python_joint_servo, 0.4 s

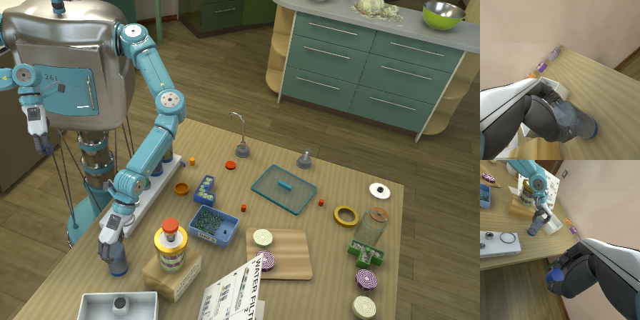R joints 84 18 -85 125 47 -95 86, 376 12 280, 0 0 -100, 96 28 0, 22, tips 14 25 124, 21 63 125, 4 63 125. L joints 73 36 -91 60 75 -35 11, 628 260 116, 1 0 -100, -95 32 -1, 51, tips 15 -13 124, 21 -79 125, 4 -79 125. Torso joints 438. Base. Camera 1276 553 1146, -72 6 -69, -1 100 9
right.servo_j([1.468, 0.310, -1.488, 2.175, 0.828, -1.662, 1.507])
right.gripper.move(0.022)
right.move_thumb(0.014, 0.025, 0.124)
right.move_index(0.021, 0.063, 0.125)
right.move_middle(0.004, 0.063, 0.125)
left.servo_j([1.283, 0.628, -1.592, 1.047, 1.314, -0.603, 0.196])
left.gripper.move(0.051)
left.move_thumb(0.015, -0.013, 0.124)
left.move_index(0.021, -0.079, 0.125)
left.move_middle(0.004, -0.079, 0.125)
torso.move(0.438)
base.move(0.000, 0.000, 0.000)

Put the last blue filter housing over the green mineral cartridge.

right.servo_j([1.467, 0.310, -1.489, 2.176, 0.825, -1.662, 1.509])
right.gripper.move(0.007)
right.move_thumb(0.016, 0.040, 0.120)
right.move_index(0.020, 0.053, 0.122)
right.move_middle(0.004, 0.057, 0.123)
left.servo_j([1.373, 0.704, -1.616, 1.187, 1.301, -0.675, 0.271])
left.gripper.move(0.037)
left.move_thumb(0.017, -0.041, 0.119)
left.move_index(0.020, -0.061, 0.123)
left.move_middle(0.004, -0.069, 0.123)
torso.move(0.439)
